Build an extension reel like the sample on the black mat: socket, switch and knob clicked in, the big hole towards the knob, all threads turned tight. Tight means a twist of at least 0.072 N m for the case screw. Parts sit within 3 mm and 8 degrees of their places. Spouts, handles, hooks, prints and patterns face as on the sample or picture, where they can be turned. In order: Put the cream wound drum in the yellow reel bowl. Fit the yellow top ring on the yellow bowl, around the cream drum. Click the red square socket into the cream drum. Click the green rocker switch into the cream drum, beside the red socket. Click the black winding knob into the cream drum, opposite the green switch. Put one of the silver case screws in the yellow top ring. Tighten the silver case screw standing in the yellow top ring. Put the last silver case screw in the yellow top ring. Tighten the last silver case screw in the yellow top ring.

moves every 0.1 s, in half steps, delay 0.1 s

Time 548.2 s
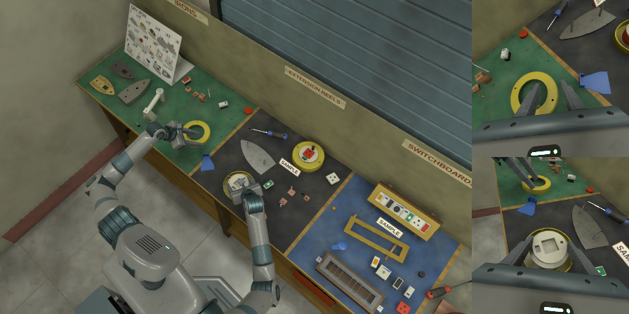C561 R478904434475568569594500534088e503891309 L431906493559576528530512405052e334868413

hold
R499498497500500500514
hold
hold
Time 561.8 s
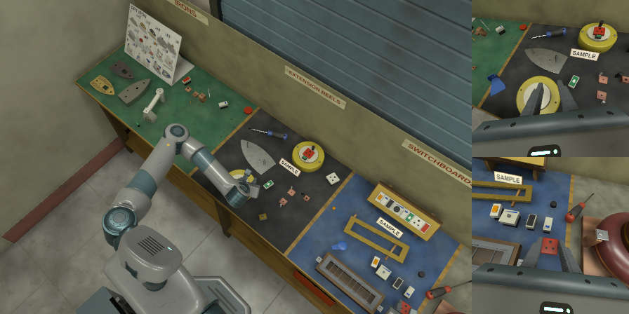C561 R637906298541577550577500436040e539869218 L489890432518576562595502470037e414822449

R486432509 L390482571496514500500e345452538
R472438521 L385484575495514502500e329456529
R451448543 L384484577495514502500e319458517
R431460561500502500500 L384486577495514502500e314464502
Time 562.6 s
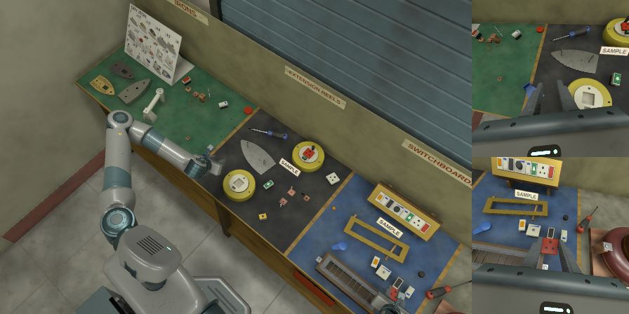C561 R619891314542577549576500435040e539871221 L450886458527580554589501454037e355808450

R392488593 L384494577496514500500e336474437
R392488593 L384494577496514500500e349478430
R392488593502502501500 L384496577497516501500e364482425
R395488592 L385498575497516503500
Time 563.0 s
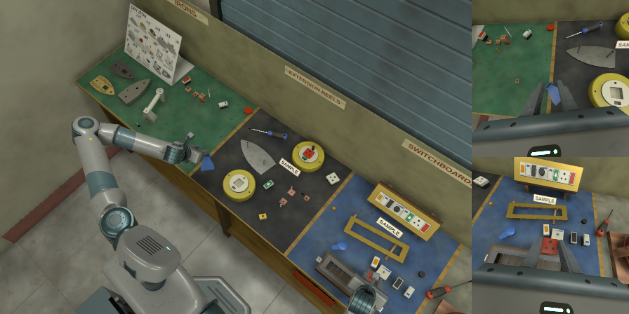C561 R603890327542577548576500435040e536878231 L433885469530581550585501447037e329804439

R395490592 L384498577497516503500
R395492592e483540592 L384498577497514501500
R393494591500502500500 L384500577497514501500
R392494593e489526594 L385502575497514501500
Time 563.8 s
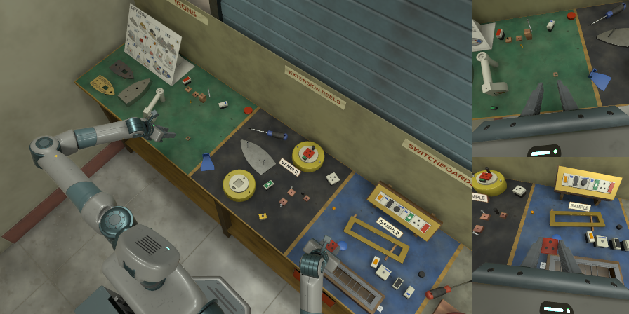C561 R567887358544576548574499433040e537883257 L395886495536584540574500433037e305801419

R394500589e544460590 L385508575499514502500
R394500589e547450600 L385510575499514504500
R396502590e548442607 L385510573499516504500
R394502589501500503500e542436618 L387510574499516504500
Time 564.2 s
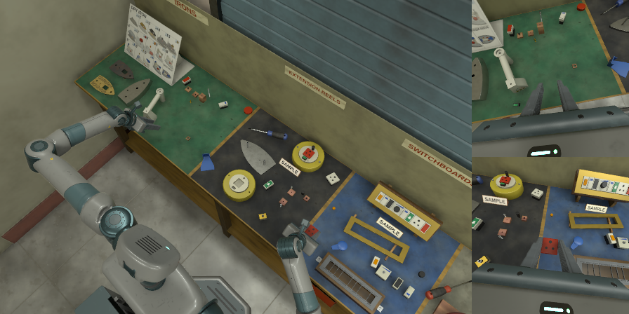C561 R550887373544576547573500432040e544876273 L375888507539585536569500427037e304801417

R394504589501502503500e527440627 L390512573499516504500
R394502589e507446634 L396516569499514504500
R394504589e487454637 L409524557499512504500
R394504589500500500500e472460635 L431532544499508502500
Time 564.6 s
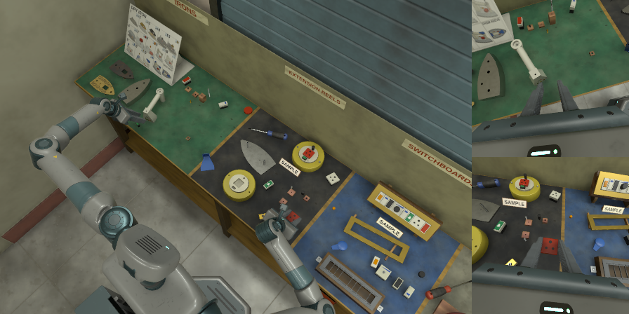C561 R532888389545576547572501431040e547867295 L357891519540586531562499421037e309803422

R394506589500500500500e468452636 L456544525
R394506589500502500500e467436638 L476552512501502503500
R394506589e465422639 L490554505
R394506589e457412636 L496552499
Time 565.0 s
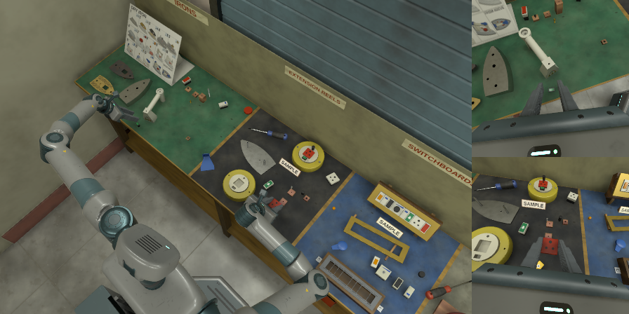C561 R514890404545576546571500430040e541857317 L349899524541587529559499419037e314804428

R394508589501500503500e448410632 L499540497
R394508589501502503500e437406628 L500528496
R395510587e424408623 L501514496
R400512585e413406616
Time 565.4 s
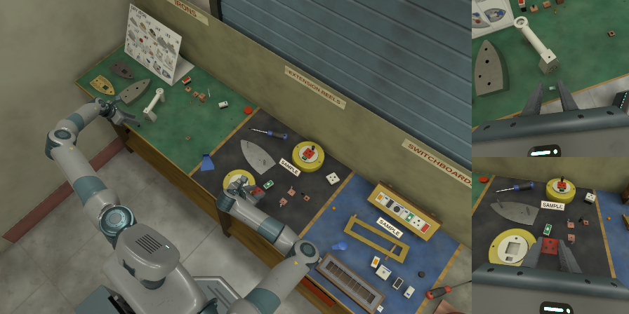C561 R494892421546576546570500429040e531842339 L349907524540587529559500419037e317805430

R413516573e416414598
R429520560e424442573
R452520539501500503500
R472518521
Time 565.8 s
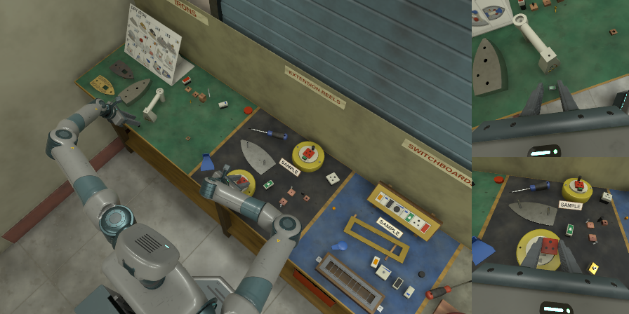C561 R482895432546576545570500429040e519831352 L349907525540587529559500419037e317805430

R488512508
R496506500500500500500
hold
hold
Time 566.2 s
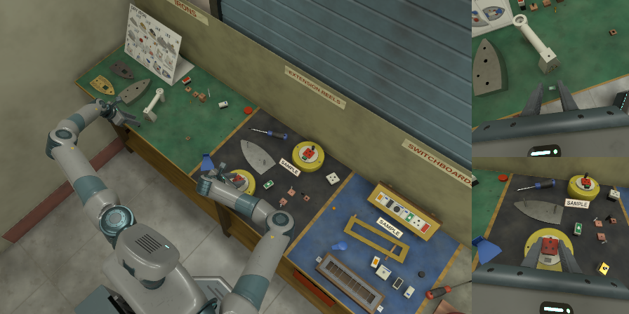C561 R480897434545577546570501429040e517832353 L349907524540587530559500419037e317805430

hold
hold
hold
R502498494 L503494493
L503492493
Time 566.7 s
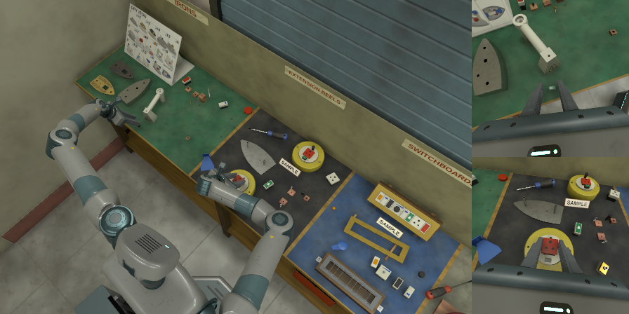C561 R480897434546577545570501428040e517832353 L349907524540587529559500419037e317805430

hold
hold
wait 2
R499500497
R499502497
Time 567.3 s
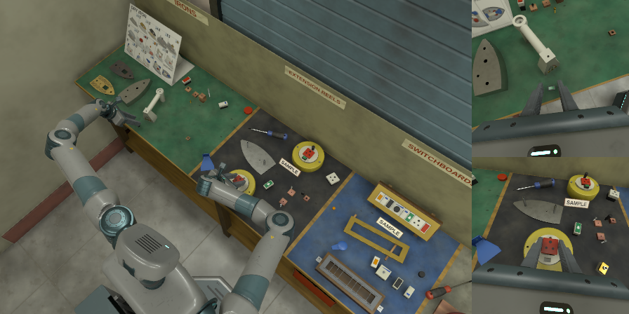C561 R480897433546577545570501428040e517832353 L349906524540587529559500419037e317805430

R499504497501502498500
R499508497
R500510496
R500510496
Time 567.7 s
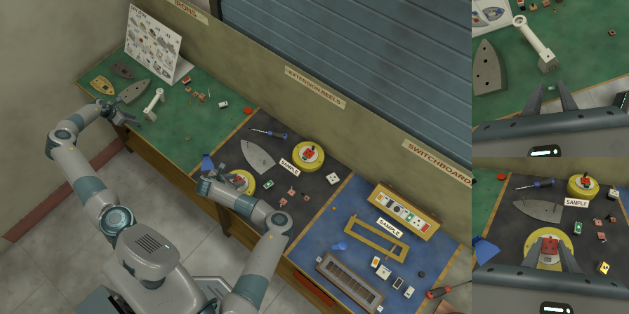C561 R480899433547576545569500428040e516833353 L349906524540587529559500419037e317805430

R500510496
R501510498
R501512498
R499510497
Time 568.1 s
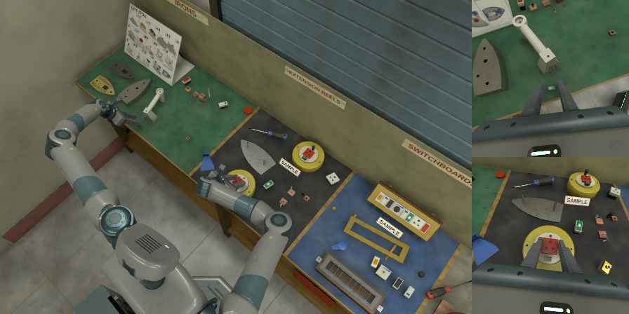C561 R480901433547576545569500428040e515835352 L349906524540587529559500419037e317805430

R499512497
R499510497
R500514496
R501520496
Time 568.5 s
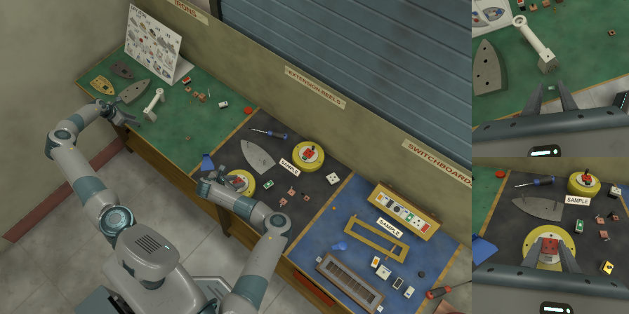C561 R480902433547575546569500428040e515835352 L349906524540587530559500419037e317805430

R501524496
R501528496
R500530496
R500536496
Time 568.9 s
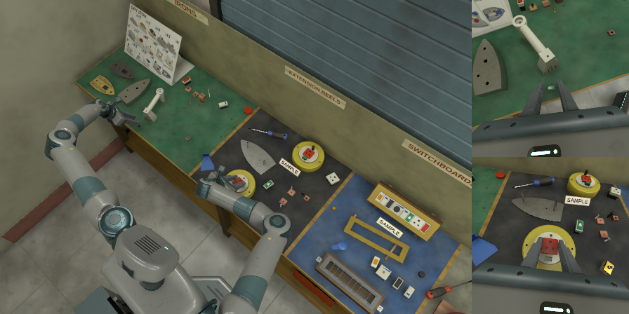C561 R480902433548574546569500428041e515836352 L349906524540587530559500419037e317805430

R500540496
R500544496
R502500501500500500500
hold
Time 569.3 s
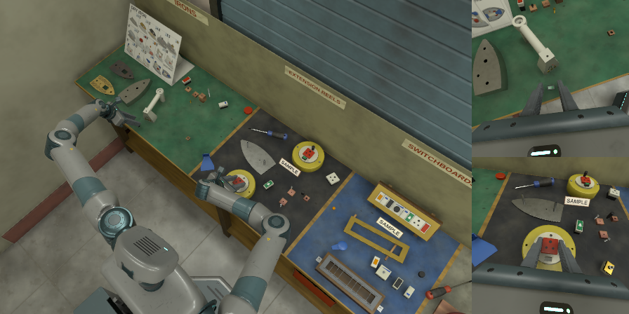C561 R480902433549573547569500428041e514836352 L349906524540587530559500419037e317805430

hold
hold
hold
hold
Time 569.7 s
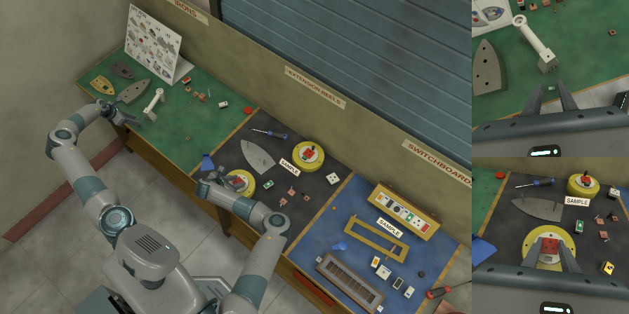C561 R480902434549574546569500428041e514836353 L349906524540587530559500419037e317805430

R500496500
R500494500
hold
hold
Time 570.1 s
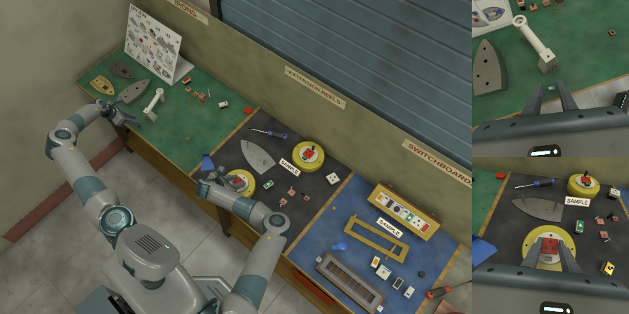C561 R480902434548574546569500428041e514836353 L349907524540587529559500419037e317805430

R500494496
hold
hold
hold
R501500498
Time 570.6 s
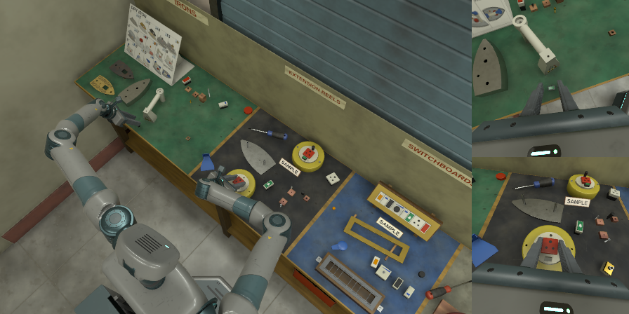C561 R480902434549574547569500428041e515836352 L349906524540587530559500419037e316805430

R499502497
hold
R499500497500500500510
hold
